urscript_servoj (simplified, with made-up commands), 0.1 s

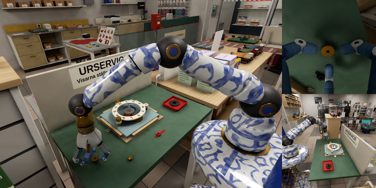R joints -36 56 20 70 -20 57 29, 455 429 21, 0 0 -100, 87 50 0, 44, tips 0 -30 133, 26 15 132, -26 15 132. Torso joints 523. Base. Camera 11 580 549, 63 -60 -49, -70 -72 -2
servoj([-0.6352, 0.9825, 0.3433, 1.2252, -0.3425, 0.9875, 0.4995])
rq_move(176)
set_thumb([0.000, -0.030, 0.133])
set_index([0.026, 0.015, 0.132])
set_middle([-0.026, 0.015, 0.132])
set_torso([0.523])
set_base([0.000, 0.000, 0.0000])

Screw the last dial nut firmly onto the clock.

servoj([-0.6242, 0.9866, 0.3414, 1.2586, -0.3446, 0.9415, 0.4974])
rq_move(190)
set_thumb([0.000, -0.027, 0.133])
set_index([0.022, 0.013, 0.132])
set_middle([-0.022, 0.013, 0.132])
set_base([0.000, 0.000, -0.0002])
